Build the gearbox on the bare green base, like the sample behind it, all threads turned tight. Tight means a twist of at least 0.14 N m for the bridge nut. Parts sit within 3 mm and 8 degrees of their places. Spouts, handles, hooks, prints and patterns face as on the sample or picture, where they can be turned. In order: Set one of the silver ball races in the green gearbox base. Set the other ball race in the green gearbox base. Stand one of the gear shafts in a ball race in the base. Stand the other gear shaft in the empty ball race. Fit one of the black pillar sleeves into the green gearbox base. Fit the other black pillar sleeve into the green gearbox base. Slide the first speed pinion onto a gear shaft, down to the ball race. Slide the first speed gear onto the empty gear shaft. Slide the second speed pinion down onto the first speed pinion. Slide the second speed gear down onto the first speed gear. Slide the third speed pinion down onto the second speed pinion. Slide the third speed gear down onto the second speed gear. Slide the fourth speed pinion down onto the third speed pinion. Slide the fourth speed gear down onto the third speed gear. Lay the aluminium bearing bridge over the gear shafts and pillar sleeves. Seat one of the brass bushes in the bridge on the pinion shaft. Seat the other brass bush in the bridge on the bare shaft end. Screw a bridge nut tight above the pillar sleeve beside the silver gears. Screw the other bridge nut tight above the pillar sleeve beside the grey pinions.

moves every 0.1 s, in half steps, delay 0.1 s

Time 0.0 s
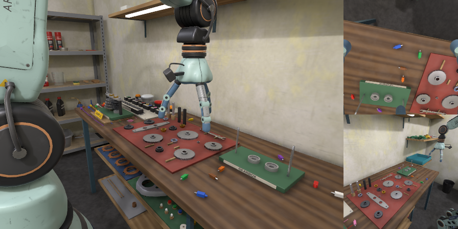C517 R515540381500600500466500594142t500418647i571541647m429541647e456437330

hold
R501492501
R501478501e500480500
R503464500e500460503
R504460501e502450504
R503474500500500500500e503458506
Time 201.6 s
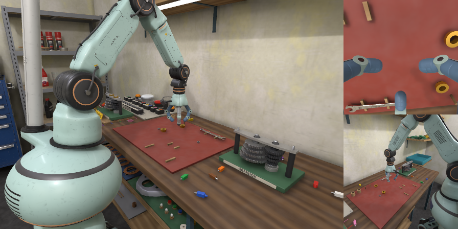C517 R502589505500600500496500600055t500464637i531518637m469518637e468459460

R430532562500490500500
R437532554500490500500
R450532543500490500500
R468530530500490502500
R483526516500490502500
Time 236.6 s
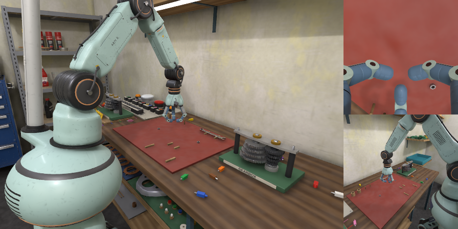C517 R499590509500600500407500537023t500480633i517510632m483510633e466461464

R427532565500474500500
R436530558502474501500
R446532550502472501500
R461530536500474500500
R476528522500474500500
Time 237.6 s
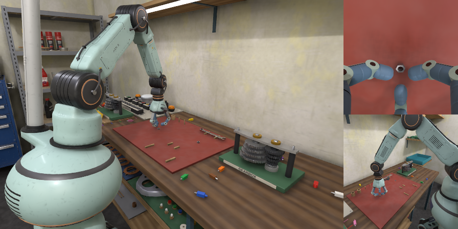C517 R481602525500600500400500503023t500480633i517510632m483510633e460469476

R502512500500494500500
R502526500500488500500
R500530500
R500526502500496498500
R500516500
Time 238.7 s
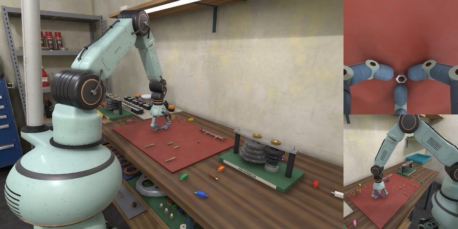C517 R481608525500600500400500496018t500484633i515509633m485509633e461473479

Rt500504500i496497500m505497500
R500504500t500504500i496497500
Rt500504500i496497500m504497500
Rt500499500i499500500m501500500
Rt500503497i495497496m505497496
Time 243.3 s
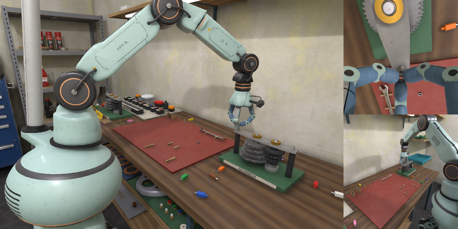C517 R570576452500600500400500501008t500489632i511506631m490506632e496469435

R500514500
R500510500
hold
hold
hold
R500502500500502500500t500506496i490494493m510494493
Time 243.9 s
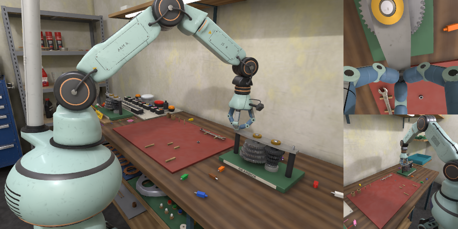C517 R570577452500600500400500501008t500489632i511506632m490506632e496469435

R500504500500504500500i491495494m509495493
R500506500500506500500t500505497i492495495m508495494
R500506500500512500500i493496495m507496495
R500506500500546500500t500504497
R500506500500582500500m506496496
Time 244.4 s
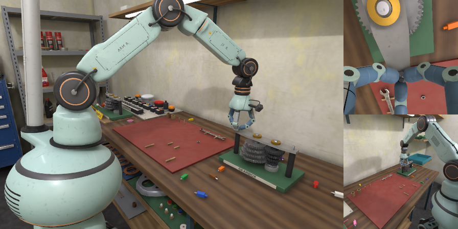C517 R570578452500600500402500518008t500488632i511506632m490506631e496470435

R500504500500600500500t500504498i493496496
R500504500500604500500m506497496
R500504502500606500500
R500504502500606502500i494497496
R500504500500604502500
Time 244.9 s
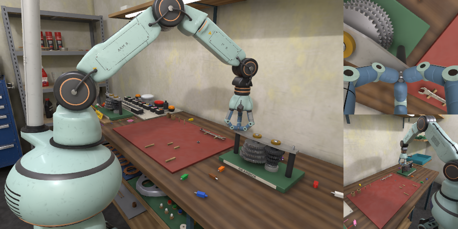C517 R570578452500600500459500591008t500488632i511505632m490505631e497470435

R500504500500604500500
R499504502500604500500
R499504502500604500500
R499504502500606500500
R499504502500606500500m505497497
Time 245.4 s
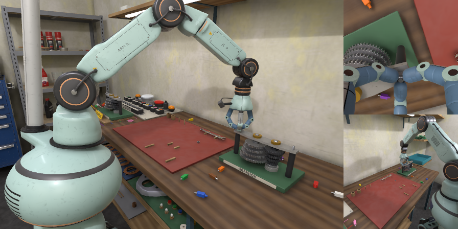C517 R570578451500600500553500585008t500488632i511505631m490505631e497470435

R499504502502604500500
R500504502502604500500
R500502502500604500500
R500502502500606500500
R500504502502604500500
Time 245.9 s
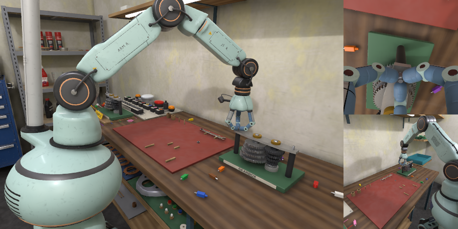C517 R570578451500600500600500504008t500488632i511506631m489505632e497470435

R500504502502604500500
R500502502500604500500
R500502502500604500500
R500502502500604500500
R500502502500604500500
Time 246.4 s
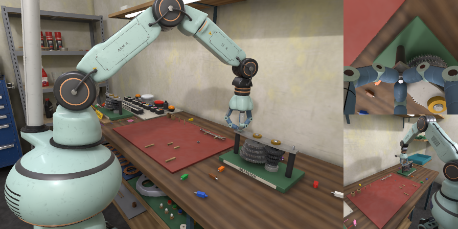C517 R570578451500600500567500426008t500488632i511506631m489506632e496470435

R500502502502606500500
R500502502502604500500
R500502502500602500500
R500502502500602500500
R500502502500604500500
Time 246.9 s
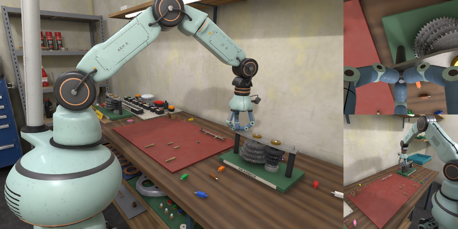C517 R570578452500600500466500406008t500489632i511506631m490506632e496470435

R500502500500604500500
R500502500500604500500
R500502500500596500500
R500502502500560500500
R500502502500520500500
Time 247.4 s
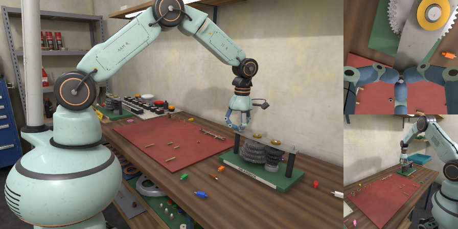C517 R570578452500600500407500463008t500489632i511506632m490506632e497470435

hold
hold
R500502500500498500500t500502498i497498498m503498498
R500502500500488500500t500499500i499500500m501500500
R500502500500452500500t500498500i502501500m498501500
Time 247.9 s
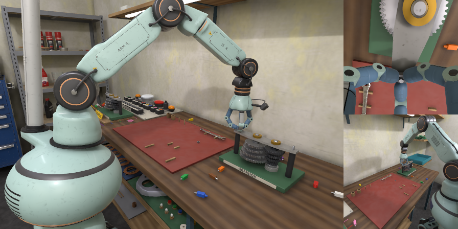C517 R570578452500600500410500457009t500488632i512507632m489506632e497470435

R500502500500414500500t500497500i503502500m497502500
R500502500500396500500
R500502500500392500500
R500500500500394500500t500499500
R500500500500394500500i500499500
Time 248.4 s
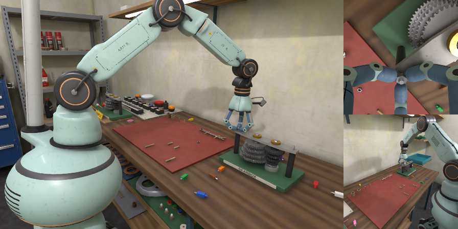C517 R570579452500600500484500401015t500485632i514508632m487508632e497470435

R500500500500394500500t500499500m499500500
R500500500500394500500t500499501i500500501m499501501
R500500500500394500500t500499501
R502500500500394500500t500499501
R502500500500394500500
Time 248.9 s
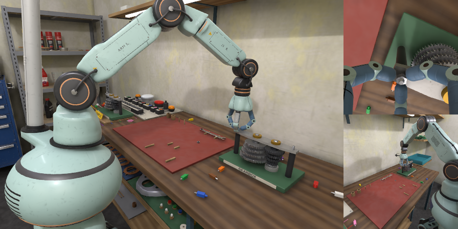C517 R570579452500600500575500434017t500484633i515508633m486509632e497470435

R500500500500394500500
R500500500500394500500m499500500
R500500500500392500500
R500500500500394500500
R500500500500396500500
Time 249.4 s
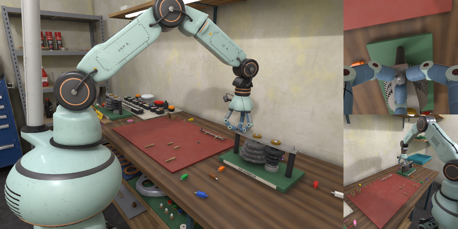C517 R570579452500600501596500527017t500483633i515508633m485509633e497470435

R500500500500394500500
R500500500498394500500
R500500500498394499500
R498500500500394500500
R498500500500394500500
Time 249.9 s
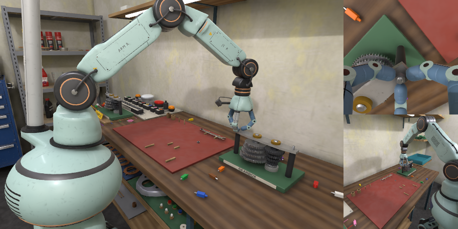C517 R570578452500600500537500593018t500483633i515508633m485509633e497470435

R500500500500396500500
R500500500500396500500
R502500500500394500500
R500500500500394500500
R500500500498402500500
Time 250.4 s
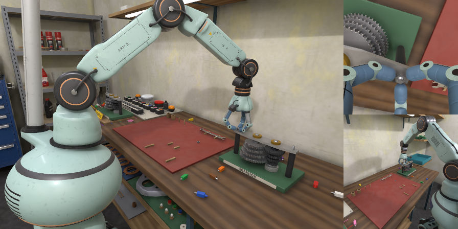C517 R570579452500600500435500576018t500483633i515508633m485509633e497470435

R500500500500438500500
R500500500500478500500
hold
hold
R500500500500504500500t500505500i495498500m504498500
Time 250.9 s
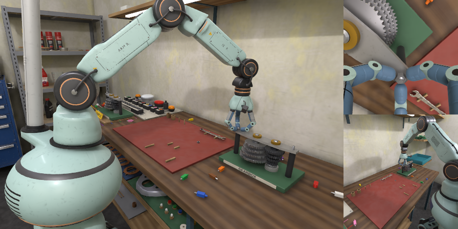C517 R570578452500600500422500563017t500483633i515508633m485509633e497470436

R500502500500512500500
R500502500500548500500t500505500i495497500m504498500
R500500502500586500500t500500499i499499499m500500499
R500500502500602500500t500502498i497498497m502498498
R500502502500606500500t500504496i494497495m505497496
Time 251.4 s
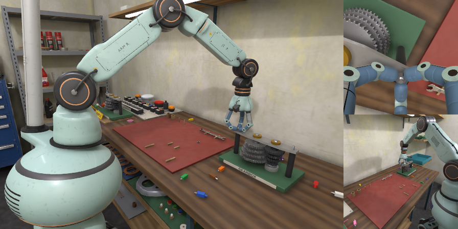C517 R570579452500600500476500597010t500486633i512506633m489506632e497470436

R500500500500606500500t500506496i492496494m506496495
R500500500500604500500m505497497
R500500500500608500500i493497496
R500498500500606500500
R500498502500604500500m505497497
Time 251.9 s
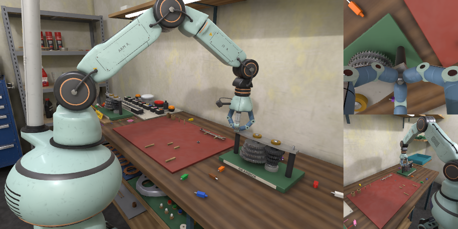C517 R570579452499600500561501579008t500487632i510506632m489506631e497471435

R500498502500606498500
R500500500500608498500
R500500500502608500500
R500498502502606500500
R500498502500606500500
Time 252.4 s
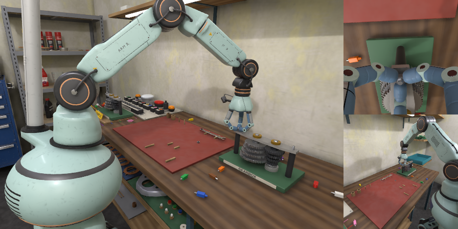C517 R570579452500600500600500491008t500487632i510506632m489506632e497470435

R500500502500606500500
R500500500500606500500i495496496m506497496
R500498500500608500500
R500498502500606500500
R500498502500606500500
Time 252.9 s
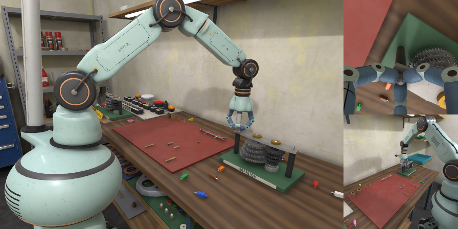C517 R570579451500600500536500407008t500488632i510507632m489506632e497470435

R500498502500606498500
R500498502500606498500
R500498502500606500500
R500498502500604500500
R500498502500604500500
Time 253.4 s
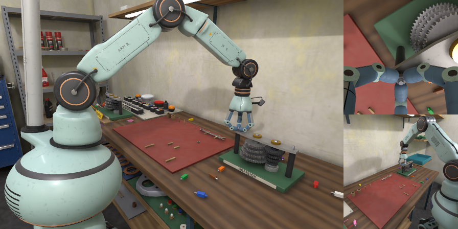C517 R570579451500600500441500419009t500488632i511507632m489506632e497470435

R500498502500606500500
R500498502500600500500
R500498502500562498500
R500498502500520498500
hold
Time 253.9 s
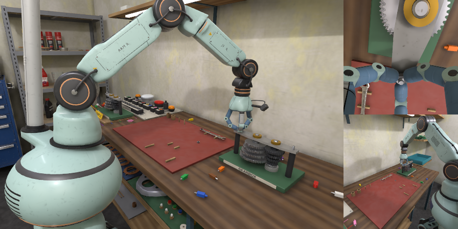C517 R570579452500600500406500465008t500488632i511507632m490506631e497470436

R500498502500500500500
hold
Rt500503499i495496497m504497497
R500498502500496500500t500501500i498499499m502499499
R500498502500488500500t500499500i501501500m499501500
R500500500500452500500t500497499i503502499m497502500
R500500500500414500500t500497499i502501499
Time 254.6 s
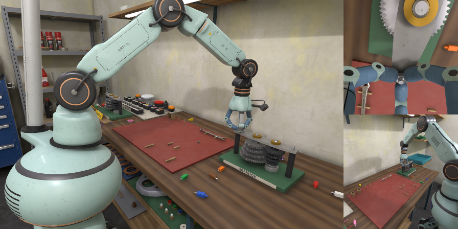C517 R570579452500600500413500450012t500487632i513508633m489507632e497470435

R500500500500398500500
R500500500500394500500i501500500
R500500500498394500500
R500500500498394500500t500499500
R500500500500394500500m499500500
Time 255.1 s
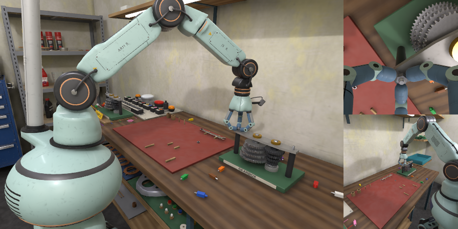C517 R570579452500600500484500401016t500484632i514508632m487508632e497470436

R500500500500396500500t500499501m499500501
R500500500500394500500
R500500500500394500500
R500500500500394500500
R500500500500394500500
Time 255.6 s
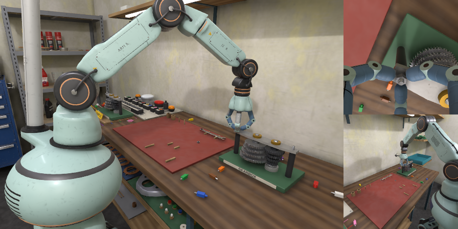C517 R570579452500600500575500433017t500483633i514508632m486508632e497470435

R500500500498394500500
R500500500498394500500
R500500500500394500500
R500500500500394500500
R500500500500394500500
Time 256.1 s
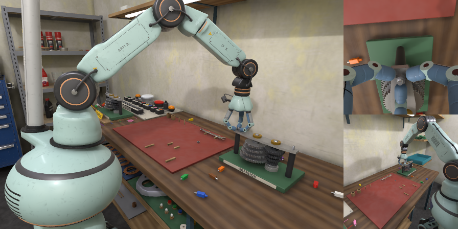C517 R570579452500600500596500528017t500483633i514508632m486508633e497470435

R500500500498394500500
R502500500498394500500
R500500500500394500500
R500500500500396500500
R500500500500394500500
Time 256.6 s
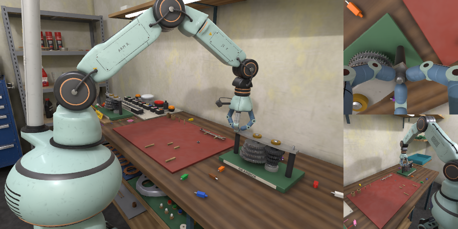C517 R570579452500600500520500598017t500483633i514508632m486508633e497470435

R500500500498392500500
R500500500498396500500
R500500500500396500500
R500500500500402500500
R500500500500438500500
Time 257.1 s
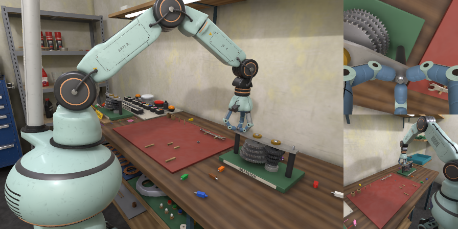C517 R570579452500600500429500570017t500483633i514508632m486508633e497470436

R500500500500478500500
hold
hold
R500500500500504500500t500505500i496498500m504497500
R500502500500512500500
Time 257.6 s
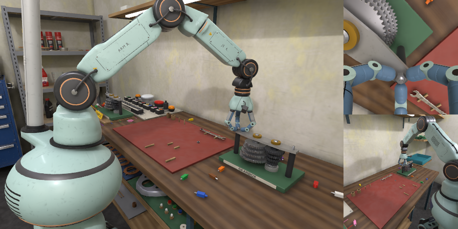C517 R570579452500600500422500563017t500483633i514508632m486508633e497470436

R500502500500548500500t500505500i496498500m504497500
R500500500500586500500t500500499i499499499m501500499
R500500500500602500500t500502498i497498497m503499497
R500502502500604500500t500504496i494497495m505497495
R500500502500606500500t500505496i493496495m506496495
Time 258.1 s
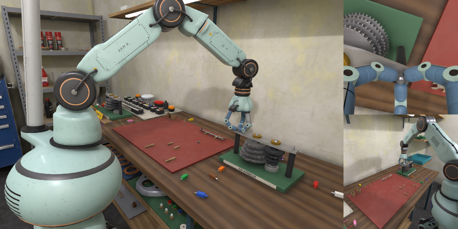C517 R570579452500600500476500597010t500487632i512507632m489507632e497471436

R500500500502606500500t500505497m505497497
R500500500502606500500
R498498500500606500500i494497497
R500498502500606500500m505497497
R500498502500606500500
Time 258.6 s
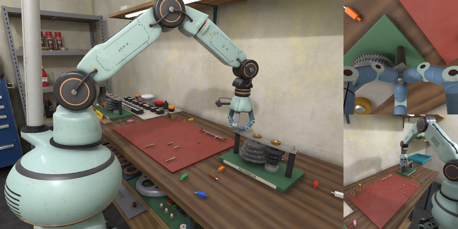C517 R570579452500600500576500565009t500487632i510506632m489506632e497470435

R500500500500606500500
R500500502500606500500
R500498502500606500500
R500500502500606500500
R499500502500606500500
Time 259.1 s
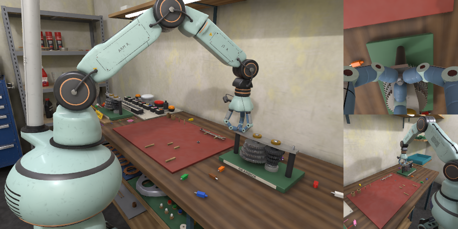C517 R570579451500600500598500481009t500487632i510506632m489506632e497471435

R499498502500606500500
R500500502500606498500
R500500502500606498500
R500498502502606500500
R500500502502606500500
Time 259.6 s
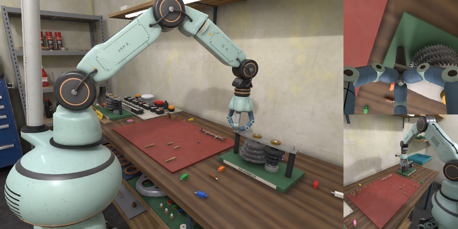C517 R570579452500600500527500404009t500488632i510507632m489506632e497470435

R500500502500606500500
R500498502500606500500i495495496m506496496
R500500502500606500500
R500500502500606500500
R500498502500606500500
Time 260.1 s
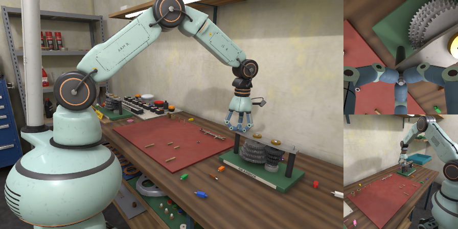C517 R570579452500600500433500425008t500488632i511506632m490506632e497470435

R500498502500600500500
R500500502500562500500
R500500502500522500500
hold
Ri493497495
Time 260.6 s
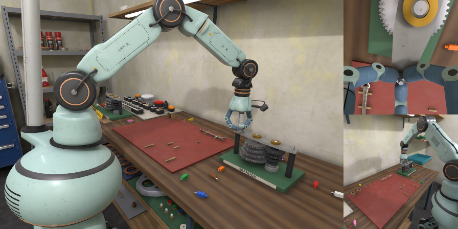C517 R570579452500600500406500466008t500488632i512505632m490506632e497470435

Rt500503498i495498496m503497497
R500498502500496500500t500501499i498499499m501499499
R500498500500488500500t500499500i501500500m499501500
R500500500500452500500t500497500i503501500m497502500
R500500500500414500500t500497500
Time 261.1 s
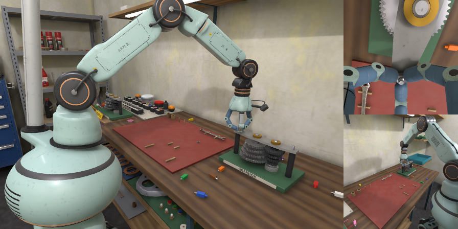C517 R570579452500600500413500451012t500486632i513507632m488507632e497470435

R500500500500396500500
R500500500500392498500
R500500500500394498500
R500500500498394500500t500499500m499500500
R500500500498394500500i500501500
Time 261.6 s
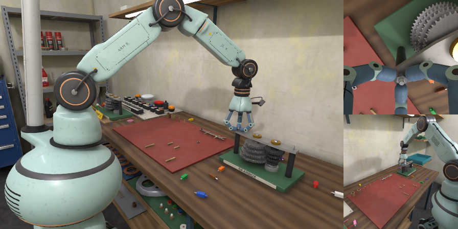C517 R570579452500600500494500400016t500484632i515507632m487508632e497470436

R500500500500396500500
R500500500500394500500m499500501
R500500500500396500500
R500500500500394500500
R500500500498392500500
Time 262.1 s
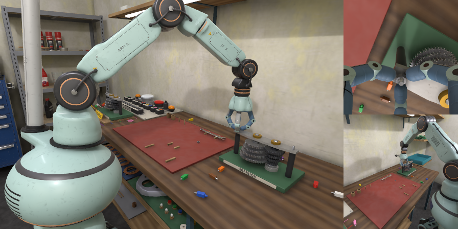C517 R570579452500600500574500433017t500483632i515508632m485508632e497470435

R500500500498392500500
R500500500500394502500
R502500500500394502500
R502500500500396500500
R500500500500394500500
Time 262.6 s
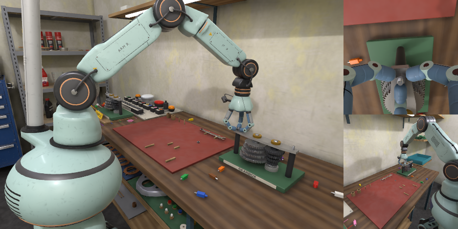C517 R570579452500600500596500527017t500483632i515508632m485508633e497470435

R498500500500394500500
R500500500500394500500
R500500500500396500500
R500502500500394500500
R500500500500394498500
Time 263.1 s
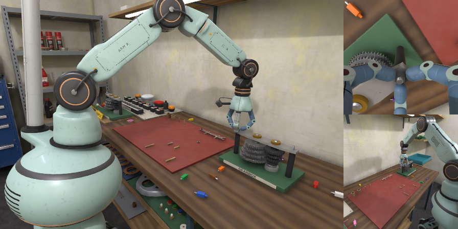C517 R570579452499600500529500596017t500483632i515508632m485508633e497470435

R500500500500394498500
R500500500498394500500
R500500500498394500500
R500500500500402500500
R500500500500438500500
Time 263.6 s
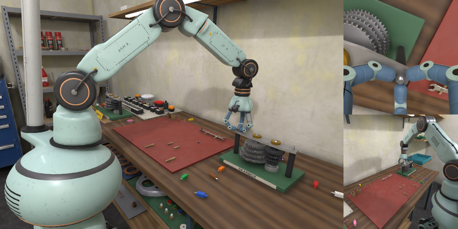C517 R570579452500600500435500576017t500483632i515508632m485508633e497470436

R500500500500478500500
hold
hold
R500500500500502500500t500505501i496498501m505498500
R500500500500512500500
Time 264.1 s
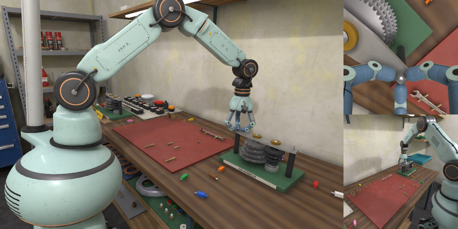C517 R570579452500600500423500564016t500484632i514508632m486508633e497470436

R500500500500548500500i496498500m505498500
R500502500500584500500t500500499i499499499m501499499
R500502500500602500500t500502497i496498497m503498497
R500502500500606500500t500504496i494497495m505496495
R500500500500604500500t500505496i493497495m506496495
